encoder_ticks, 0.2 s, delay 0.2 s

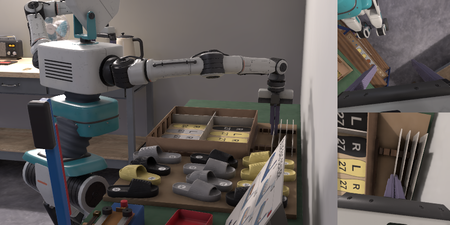R joints 104 59 -119 48 -74 83 -42, 505 -592 44, 0 0 -100, 47 -88 0, 2. L joints -28 131 49 106 128 -92 43, 393 272 250, 0 0 -100, 0 100 0, 128. Torso joints 299. Base. Camera -1180 -1549 626, 72 65 -26, 66 -75 -1
3229,2722,699,2590,1211,2988,1567,2,1733,3543,2601,3249,3503,1007,2535,128,299,0,0,2048

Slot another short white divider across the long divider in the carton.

3266,2721,704,2588,1198,3028,1568,0,1733,3542,2601,3249,3503,1006,2535,128,299,0,0,2048
